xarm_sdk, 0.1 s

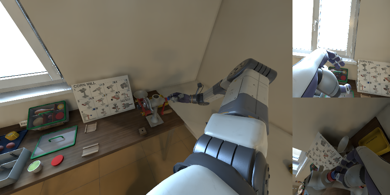R 425 -550 189, 36 93 -1, 90 -35 -26, 1, tips 16 37 124, 21 55 125, 4 52 123, -10 40 66, -21 39 60. L 436 254 343, 51 -72 -47, -80 -19 -57, 48, tips 15 -15 124, 24 -78 125, 6 -79 126, -10 -40 66, -21 -39 59. Head -40 38. Camera 112 -68 624, 61 -50 -61, -64 -76 -1
right.set_servo_cartesian([425.2, -549.7, 189.0, -92.3, -75.0, -18.8])
right.set_gripper_position(9)
right.move_thumb(15.8, 37.3, 124.5)
right.move_index(20.9, 54.7, 124.5)
right.move_middle(3.8, 52.0, 123.0)
right.move_ring(-9.7, 39.8, 66.2)
right.move_little(-21.1, 38.8, 59.6)
left.set_servo_cartesian([435.7, 254.0, 343.2, -129.4, -42.3, -115.6])
left.set_gripper_position(429)
left.move_thumb(15.0, -15.1, 124.3)
left.move_index(23.8, -78.2, 125.4)
left.move_middle(5.8, -78.8, 125.6)
left.move_ring(-10.0, -40.1, 65.9)
left.move_little(-21.4, -38.9, 59.3)
head.move(-40.1, 37.7)

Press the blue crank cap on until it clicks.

right.set_servo_cartesian([423.8, -540.2, 189.5, -90.2, -75.0, -19.3])
right.set_gripper_position(11)
right.move_thumb(10.8, 42.4, 122.5)
right.move_index(17.9, 55.7, 125.5)
right.move_middle(3.2, 59.5, 127.8)
right.move_ring(-9.8, 39.9, 65.4)
right.move_little(-20.9, 38.7, 59.6)
left.set_servo_cartesian([435.6, 254.8, 343.0, -129.4, -42.3, -115.6])
left.set_gripper_position(426)
left.move_thumb(15.6, -15.4, 124.4)
left.move_index(23.7, -78.0, 125.4)
left.move_middle(5.8, -78.9, 125.5)
left.move_ring(-10.0, -40.2, 66.1)
left.move_little(-20.8, -38.8, 58.6)
